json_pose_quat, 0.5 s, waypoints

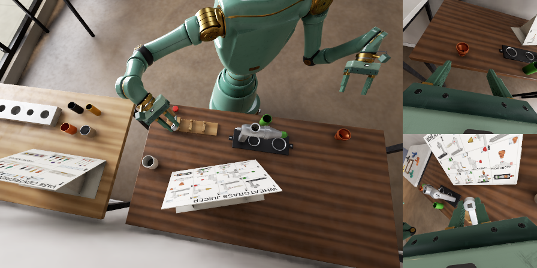R 449 -484 258, 59 47 -65, 28 -88 -38, 23. L 470 322 169, 74 -35 -57, -43 -90 -1, 80. Base. Camera 721 -403 949, -29 2 -96, 25 97 -5
{"right": {"position": [0.449, -0.484, 0.258], "rotation": [0.237, -0.906, -0.066, -0.343], "gripper": 0.023}, "left": {"position": [0.470, 0.322, 0.169], "rotation": [0.099, 0.865, -0.196, 0.451], "gripper": 0.080}, "base": [0.000, 0.000, 0.000]}

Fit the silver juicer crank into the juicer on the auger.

{"right": {"position": [0.449, -0.486, 0.257], "rotation": [0.238, -0.907, -0.066, -0.342], "gripper": 0.000}, "left": {"position": [0.470, 0.320, 0.170], "rotation": [0.098, 0.865, -0.196, 0.451]}, "base": [-0.005, 0.040, -0.069]}
